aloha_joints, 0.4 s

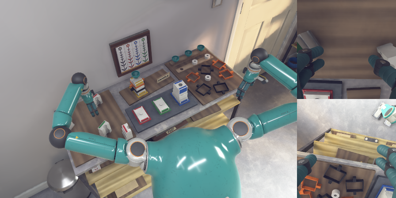R joints 138 119 -83 121 116 -108 -87, 342 -407 182, 1 0 -100, -53 85 -1, 99, tips 0 -59 145, 12 57 147, -12 57 147. L joints 129 103 -90 98 -72 96 39, 466 438 132, 0 -1 -100, 96 27 -1, 73, tips 0 45 146, 12 -45 147, -12 -45 147. Torso joints 375. Base. Camera -364 192 1117, 64 -6 -77, -19 -98 -8
[2.250, 1.797, -1.577, 1.712, -1.260, 1.680, 0.675, 0.58, 0.000, 0.045, 0.146, 0.012, -0.045, 0.147, -0.012, -0.045, 0.147, 2.404, 2.071, -1.441, 2.117, 2.017, -1.883, -1.516, 0.78, 0.000, -0.059, 0.145, 0.012, 0.057, 0.147, -0.012, 0.057, 0.147, 0.375, 0.000, 0.000, 0.000]

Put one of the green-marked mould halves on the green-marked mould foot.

[2.209, 1.838, -1.558, 1.506, -1.301, 1.731, 0.741, 0.58, 0.000, 0.046, 0.145, 0.012, -0.045, 0.147, -0.012, -0.045, 0.147, 2.404, 2.070, -1.441, 2.117, 2.017, -1.883, -1.515, 0.79, 0.000, -0.059, 0.145, 0.012, 0.057, 0.147, -0.012, 0.057, 0.147, 0.375, 0.000, 0.000, 0.000]
